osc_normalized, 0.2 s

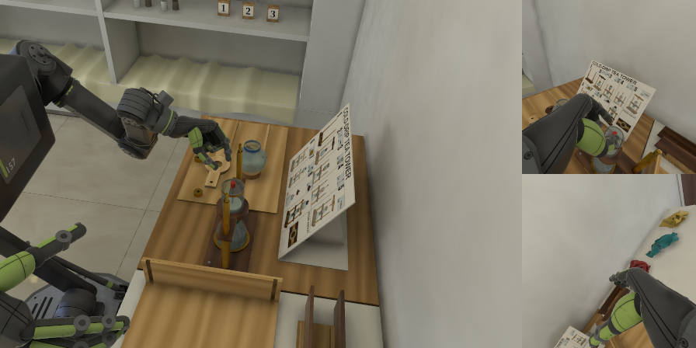R 442 -417 1306, 70 65 -29, 57 -75 -33, 96, tips 15 -12 123, 21 106 124, 4 106 125, -13 107 122, -28 104 102. L 526 53 1078, 57 -46 -68, -64 -76 -3, 15, tips 15 -26 124, 15 -67 125, 6 -45 72, -10 -41 64, -21 -40 59. Base. Camera 607 -656 1699, 2 73 -68, 100 4 7

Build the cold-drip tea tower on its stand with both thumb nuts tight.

[0.000, 0.000, 0.000, 0.000, 0.000, 0.000, -1.00, 0.000, 0.000, 0.000, 0.000, 0.000, 0.000, 0.000, 0.000, 0.000, 0.000, 0.000, 0.000, 0.000, 0.000, 0.000, -0.009, -0.001, 0.012, 0.000, 0.000, 0.000, 0.69, 0.000, 0.000, 0.000, 0.000, 0.000, 0.000, 0.002, 0.007, 0.003, 0.000, 0.006, 0.011, 0.000, 0.000, 0.000, 0.000, 0.000, 0.000]
